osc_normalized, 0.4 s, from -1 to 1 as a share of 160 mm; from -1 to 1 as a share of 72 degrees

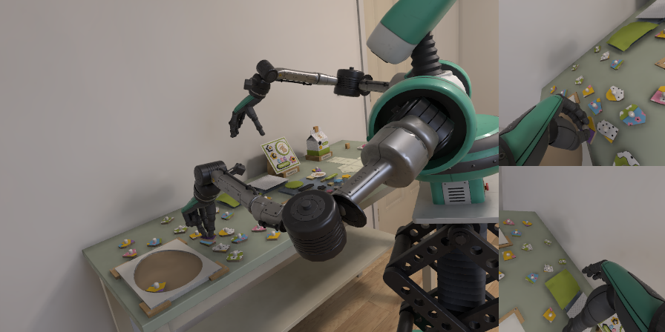R 604 -48 1122, 0 0 -100, 100 0 0, 96, tips 15 -12 123, 21 106 124, 4 106 125, -13 107 122, -28 104 102. L 578 284 922, -1 0 -100, -95 33 1, 5, tips 15 -37 125, 24 -58 125, 6 -57 126, -10 -41 62, -21 -39 56. Base. Camera -29 958 1354, 52 -81 -28, -85 -49 -17

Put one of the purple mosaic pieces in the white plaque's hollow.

[0.000, 0.000, 0.000, 0.000, 0.000, 0.000, -1.00, 0.000, 0.000, 0.000, 0.000, 0.000, 0.000, 0.000, 0.000, 0.000, 0.000, 0.000, 0.000, 0.000, 0.000, 0.000, -0.007, 0.712, -0.013, 0.004, 0.002, 0.500, 1.00, 0.000, 0.000, 0.000, 0.000, 0.000, 0.000, 0.000, 0.000, 0.000, 0.000, 0.000, 0.000, 0.000, 0.000, 0.000, 0.000, 0.000, 0.000]
